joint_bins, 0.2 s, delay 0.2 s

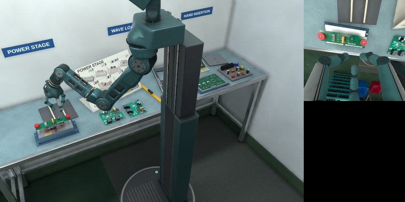R joints 41 32 97 14 -91 162, 474 -310 209, 0 0 -100, -95 31 0, 33, tips 0 -25 153, 21 12 152, -22 12 153. Torso joints 741. Base. Camera 445 930 1145, -31 -72 -62, -91 41 -1

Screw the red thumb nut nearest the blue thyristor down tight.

done
